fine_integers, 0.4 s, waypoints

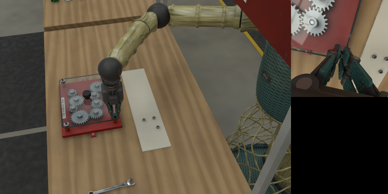R 821 -49 79, -1 1 -100, -100 6 1, 8. Base. Camera 904 879 1090, -16 -69 -71, -98 22 0
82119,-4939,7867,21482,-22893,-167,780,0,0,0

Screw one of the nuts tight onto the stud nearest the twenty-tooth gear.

82148,-4856,7784,18226,-25561,-184,1998,-10,-1,-4
